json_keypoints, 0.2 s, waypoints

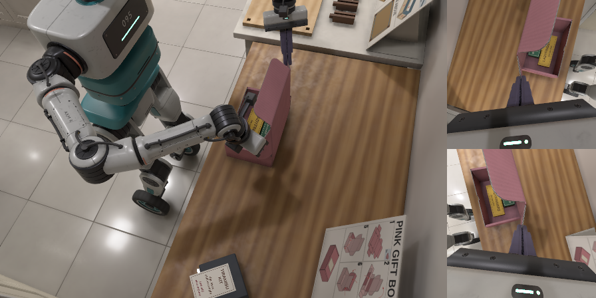R 581 -137 203, 16 32 -93, 94 -33 5, 2. L 559 203 203, 20 -30 -93, -90 -44 -5, 2. Base. Camera 779 -613 1133, -27 41 -87, 92 39 -10
{"right": {"points": [561.5, -176.0, 314.7, 570.5, -133.5, 202.4, 591.2, -140.7, 203.4]}, "left": {"points": [535.2, 238.9, 314.6, 549.4, 197.7, 202.3, 569.0, 207.4, 203.3]}, "base": [0.0, 0.0, 0.000]}

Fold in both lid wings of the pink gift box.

{"right": {"points": [547.4, -169.7, 314.6, 563.2, -128.8, 202.5, 580.8, -138.3, 203.3]}, "left": {"points": [522.0, 230.6, 314.6, 542.4, 191.9, 202.4, 558.9, 203.6, 203.2]}}
